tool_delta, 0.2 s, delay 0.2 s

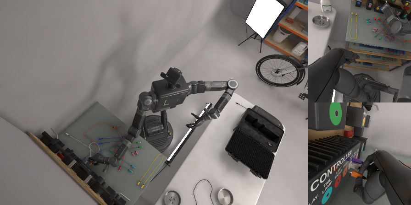R -326 1681 297, -61 76 -20, -72 -43 55, 0, tips 18 37 106, 18 59 109, 7 45 62, -10 44 56, -22 42 51. L 510 1462 649, -60 66 46, 38 -27 89, 96, tips 15 12 123, 21 -106 124, 4 -106 125, -13 -107 122, -28 -104 102. Base. Camera 1720, 11 87 48, 99 -13 0

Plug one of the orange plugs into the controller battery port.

R499500500500500500499t501512493i504481488m500500499r499501499l500501499 L500500500500500500500 B500500500
